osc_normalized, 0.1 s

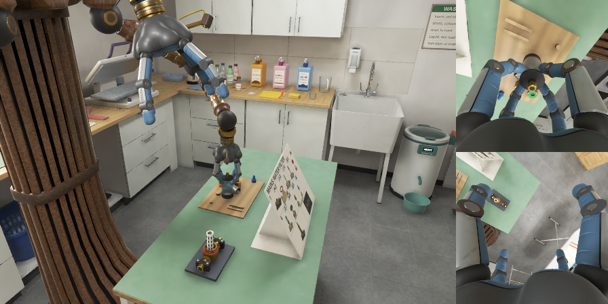R 713 -290 648, 34 -3 -94, -16 -99 -3, 195, tips 0 -110 179, 109 0 179, 0 109 179, -109 0 179. L 601 276 115, 0 0 -100, -42 -91 0, 47, tips 0 33 179, 33 0 179, 0 -34 179, -34 0 179. Base. Camera 1048 -891 847, -32 84 -43, 94 35 0

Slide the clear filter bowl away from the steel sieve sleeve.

[0.000, 0.000, 0.000, 0.000, 0.000, 0.000, -1.00, 0.000, 0.000, 0.000, 0.000, 0.000, 0.000, 0.000, 0.000, 0.000, 0.000, 0.000, 0.000, -0.017, -0.086, 0.001, 0.000, 0.000, 0.000, 0.67, 0.000, 0.000, 0.000, 0.000, 0.000, 0.000, 0.000, 0.000, 0.000, 0.000, 0.000, 0.000, 0.000, 0.000, 0.000]
